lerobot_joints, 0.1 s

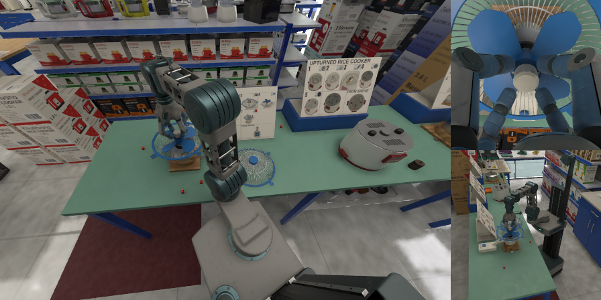R joints -4 -10 1 100 0 79 -10, 546 90 1074, 0 0 -100, 92 40 0, 44, tips 0 -32 157, 31 0 158, 0 31 157, -32 0 157. Torso joints 583. Base. Head -28 51. Camera 7 128 1550, 56 -30 -78, -47 -88 0
{"j1.pos": -3.6, "j2.pos": -10.4, "j3.pos": 1.5, "j4.pos": 99.8, "j5.pos": 0.0, "j6.pos": 78.9, "j7.pos": -9.7, "grip.pos": 27, "thumb_x.pos": 0.0, "thumb_y.pos": -31.7, "thumb_z.pos": 157.2, "index_x.pos": 31.3, "index_y.pos": 0.0, "index_z.pos": 157.6, "middle_x.pos": 0.0, "middle_y.pos": 31.3, "middle_z.pos": 157.3, "ring_x.pos": -31.6, "ring_y.pos": 0.0, "ring_z.pos": 157.2, "t1.pos": 583.5, "forward.pos": 0.0, "left.pos": 0.0, "turn_left.pos": 0.0, "pan.pos": -28.1, "tilt.pos": 50.9}

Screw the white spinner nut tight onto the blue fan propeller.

{"j1.pos": 0.5, "j2.pos": -16.6, "j3.pos": 2.2, "j4.pos": 99.0, "j5.pos": 0.4, "j6.pos": 78.9, "j7.pos": -36.0, "grip.pos": 28, "thumb_x.pos": 0.0, "thumb_y.pos": -32.3, "thumb_z.pos": 157.3, "index_x.pos": 31.4, "index_y.pos": 0.0, "index_z.pos": 157.5, "middle_x.pos": 0.0, "middle_y.pos": 30.7, "middle_z.pos": 157.3, "ring_x.pos": -31.5, "ring_y.pos": 0.0, "ring_z.pos": 157.3, "t1.pos": 583.5, "forward.pos": 0.2, "left.pos": 0.0, "turn_left.pos": 0.0, "pan.pos": -27.9, "tilt.pos": 50.9}
